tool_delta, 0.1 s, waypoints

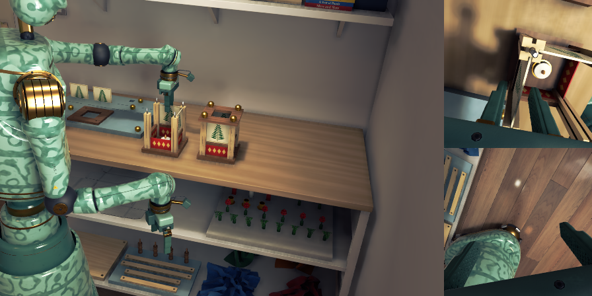R -145 945 1128, 0 100 0, 46 0 -89, 110. L -172 691 1633, 0 100 0, -21 0 -98, 30. Base. Camera 1625, 3 47 88, 100 -6 0

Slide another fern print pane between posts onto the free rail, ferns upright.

R499500499 L500500470500500500500 B499500500
